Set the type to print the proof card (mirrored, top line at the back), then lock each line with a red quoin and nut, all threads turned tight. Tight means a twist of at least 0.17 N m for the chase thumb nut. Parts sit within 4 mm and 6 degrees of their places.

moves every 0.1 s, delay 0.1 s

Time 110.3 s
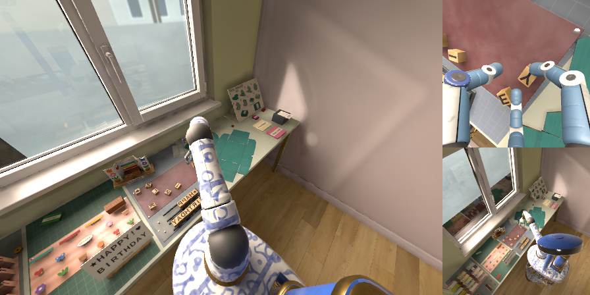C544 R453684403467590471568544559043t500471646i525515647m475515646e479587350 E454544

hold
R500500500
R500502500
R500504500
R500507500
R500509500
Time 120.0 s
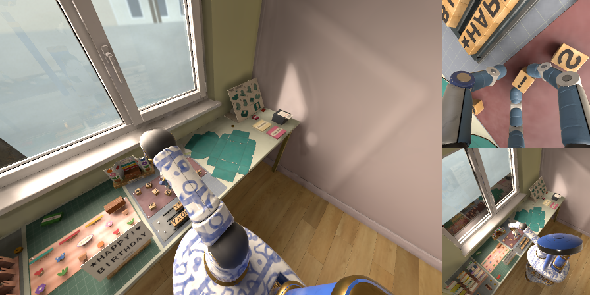C544 R438689364539590480420543541034t500476646i522512647m478512646e452578329 E454544

Rt500497501i500501501m501501501
Rt500495502i500503501
Rm502501501
R500496500i498501500
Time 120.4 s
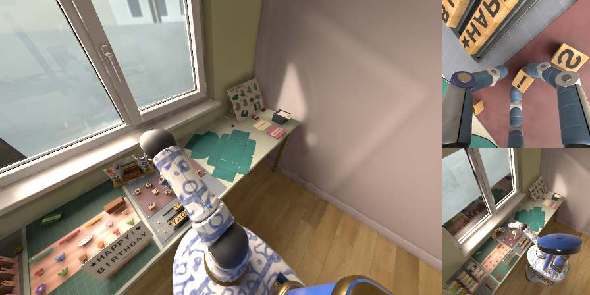C544 R438689364539590480420543541033t500477646i522512647m478512647e452578329 E454544

R500491500i498501500m503501500
R500485499
R501482499i497500500m503500499
R500484497500503500500
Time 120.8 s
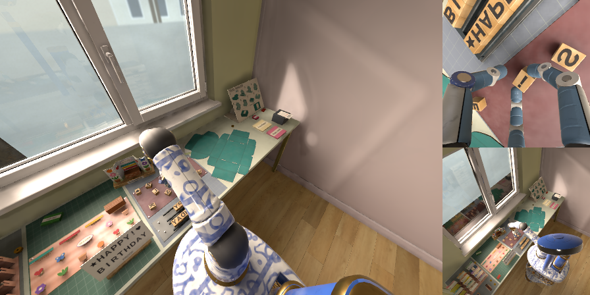C544 R438686364538590481420543541034t500477646i522513647m478513648e453575328 E454544

R500489494500509499500i497499499
R499494484499522499500i496499498m503499498
R499498474499535500500
R499499467500547500500
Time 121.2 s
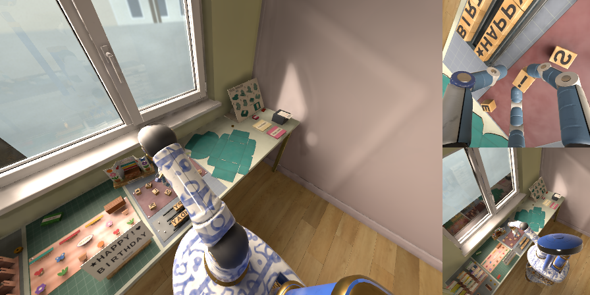C544 R438681360535590474428544554033t500477646i522513647m479513647e455572326 E454544

R498499462500554500500i496499499m504499499
R498500460499556501500
R498500461499557501500
R498500461500557500500i496498499m504498499
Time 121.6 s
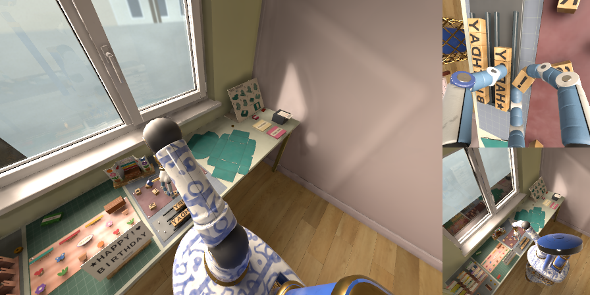C544 R436681344508590457484543589033t500477646i521513647m479512647e461564323 E454544

R498500463500555500500
R499501470499545501500
R500502478499534500500i495499498m505499498
R500503487500520500500
